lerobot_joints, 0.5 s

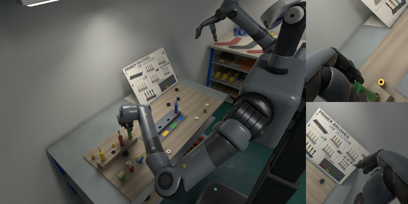R joints 6 76 31 128 79 -97 31, 465 -393 427, 0 0 -100, 100 0 0, 96, tips 17 -13 122, 29 106 123, 6 107 125, -18 107 121. L joints 23 55 -31 109 49 -60 17, 597 224 129, 0 -1 -100, -90 43 0, 17, tips 17 -27 124, 25 -59 125, 6 -61 124, -13 -40 67. Torso joints 750. Camera 38 711 875, 48 -61 -63, -81 -58 -6
{"right_j1.pos": 5.7, "right_j2.pos": 75.9, "right_j3.pos": 31.0, "right_j4.pos": 127.6, "right_j5.pos": 78.8, "right_j6.pos": -96.7, "right_j7.pos": 31.0, "right_grip.pos": 100, "right_thumb_x.pos": 16.8, "right_thumb_y.pos": -12.7, "right_thumb_z.pos": 121.9, "right_index_x.pos": 29.1, "right_index_y.pos": 106.0, "right_index_z.pos": 123.5, "right_middle_x.pos": 5.6, "right_middle_y.pos": 107.0, "right_middle_z.pos": 124.6, "right_ring_x.pos": -18.0, "right_ring_y.pos": 106.8, "right_ring_z.pos": 121.1, "left_j1.pos": 23.4, "left_j2.pos": 54.6, "left_j3.pos": -31.1, "left_j4.pos": 109.3, "left_j5.pos": 49.0, "left_j6.pos": -60.2, "left_j7.pos": 17.3, "left_grip.pos": 17, "left_thumb_x.pos": 16.8, "left_thumb_y.pos": -26.7, "left_thumb_z.pos": 123.5, "left_index_x.pos": 24.6, "left_index_y.pos": -58.8, "left_index_z.pos": 124.7, "left_middle_x.pos": 5.6, "left_middle_y.pos": -61.1, "left_middle_z.pos": 124.3, "left_ring_x.pos": -13.1, "left_ring_y.pos": -40.2, "left_ring_z.pos": 66.8, "t1.pos": 750.2}

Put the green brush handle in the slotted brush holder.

{"right_j1.pos": 5.6, "right_j2.pos": 75.9, "right_j3.pos": 31.0, "right_j4.pos": 127.6, "right_j5.pos": 78.8, "right_j6.pos": -96.7, "right_j7.pos": 31.0, "right_grip.pos": 100, "right_thumb_x.pos": 16.8, "right_thumb_y.pos": -12.7, "right_thumb_z.pos": 121.9, "right_index_x.pos": 29.1, "right_index_y.pos": 105.9, "right_index_z.pos": 123.5, "right_middle_x.pos": 5.6, "right_middle_y.pos": 107.0, "right_middle_z.pos": 124.6, "right_ring_x.pos": -18.0, "right_ring_y.pos": 106.8, "right_ring_z.pos": 121.1, "left_j1.pos": 27.0, "left_j2.pos": 48.8, "left_j3.pos": -36.7, "left_j4.pos": 118.7, "left_j5.pos": 39.2, "left_j6.pos": -69.7, "left_j7.pos": 30.4, "left_grip.pos": 0, "left_thumb_x.pos": 17.8, "left_thumb_y.pos": -43.5, "left_thumb_z.pos": 119.4, "left_index_x.pos": 23.6, "left_index_y.pos": -52.4, "left_index_z.pos": 122.3, "left_middle_x.pos": 5.6, "left_middle_y.pos": -54.2, "left_middle_z.pos": 121.6, "left_ring_x.pos": -13.1, "left_ring_y.pos": -40.2, "left_ring_z.pos": 62.1, "t1.pos": 750.2}
